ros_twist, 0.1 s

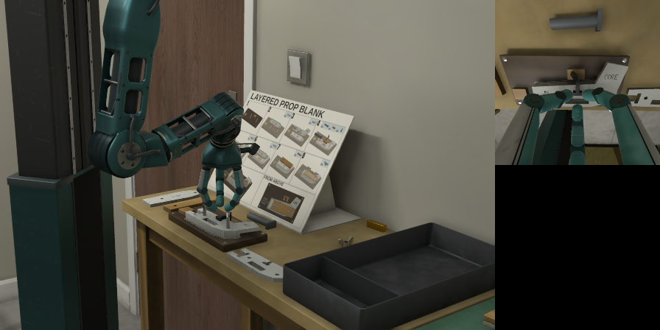R 151 219 74, -2 -1 -100, 37 -93 0, 20, tips 0 -18 152, 16 9 152, -16 9 152. Base. Camera 640 -1246 607, -27 92 -27, 96 28 1

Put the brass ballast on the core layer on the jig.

twist: {linear: {x: 0.000, y: 0.000, z: 0.027}, angular: {x: 0.00, y: 0.00, z: 0.00}}
gripper: {position: 0.020}
thumb: {thumb_x: 0.000, thumb_y: 0.000, thumb_z: 0.000}
index: {index_x: 0.000, index_y: 0.000, index_z: 0.000}
middle: {middle_x: 0.000, middle_y: 0.000, middle_z: 0.000}
cmd_vel: {linear: {x: 0.000, y: 0.000}, angular: {z: 0.00}}
